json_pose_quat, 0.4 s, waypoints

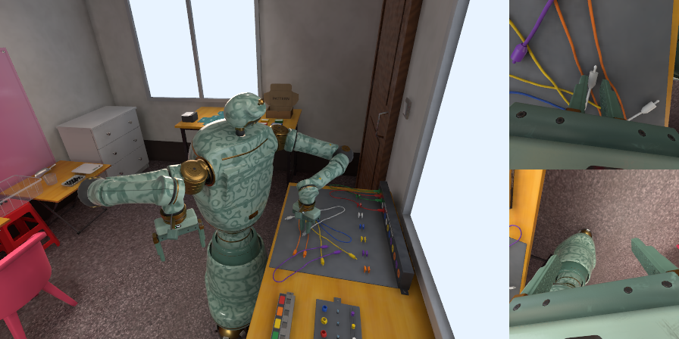R 298 -427 259, 0 1 -100, -36 -93 -1, 110. L 369 107 29, -1 0 -100, -100 0 1, 20. Base. Camera 903 -694 860, -63 61 -48, 71 70 -5
{"right": {"position": [0.298, -0.427, 0.259], "rotation": [0.004, -0.983, 0.182, 0.003], "gripper": 0.110}, "left": {"position": [0.369, 0.107, 0.029], "rotation": [0.002, 0.705, -0.709, -0.005], "gripper": 0.020}, "base": [0.000, 0.000, 0.000]}

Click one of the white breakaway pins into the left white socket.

{"right": {"position": [0.298, -0.427, 0.258]}, "left": {"position": [0.369, 0.107, 0.018], "rotation": [0.000, 0.706, -0.709, -0.006]}}
